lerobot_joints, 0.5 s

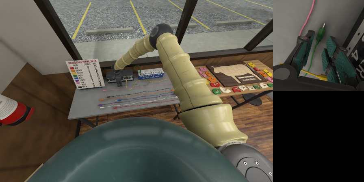R joints 101 -2 38 78 -60 -43 -34, 776 113 39, 0 1 -100, 100 10 0, 27. Torso joints 808. Base. Head -6 55. Camera 122 -8 826, 57 -6 -82, -10 -99 0
{"j1.pos": 100.7, "j2.pos": -2.4, "j3.pos": 38.0, "j4.pos": 77.9, "j5.pos": -59.9, "j6.pos": -43.4, "j7.pos": -33.8, "grip.pos": 25, "t1.pos": 808.4, "forward.pos": 0.0, "left.pos": 0.0, "turn_left.pos": 0.0, "pan.pos": -5.7, "tilt.pos": 55.3}

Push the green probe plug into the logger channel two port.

{"j1.pos": 98.9, "j2.pos": -3.1, "j3.pos": 37.1, "j4.pos": 76.3, "j5.pos": -60.1, "j6.pos": -42.3, "j7.pos": -33.9, "grip.pos": 25, "t1.pos": 808.6, "forward.pos": 0.0, "left.pos": 0.0, "turn_left.pos": 0.0, "pan.pos": -5.9, "tilt.pos": 55.2}
